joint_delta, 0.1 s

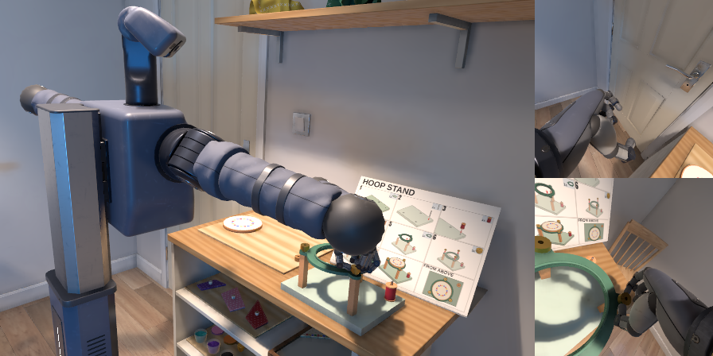R joints 53 78 -71 134 39 -98 113, 399 -382 132, 0 0 -100, 53 -85 0, 10, tips 17 30 106, 18 63 108, 6 45 63, -10 43 56, -22 42 51. L joints 64 118 -93 140 12 -49 154, 379 491 212, 68 -18 -71, -26 -97 0, 39, tips 15 -10 115, 15 -84 116, 6 -43 74, -10 -40 66, -21 -39 60. Torso joints 718. Base. Camera -348 -893 600, 64 72 -26, 76 -65 4

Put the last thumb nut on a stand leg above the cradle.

R492534497511483571433501t500498500i500501500m500499501r500500500l501499500 L500500500501500500500500t500500500m500500500r500499499l500500500
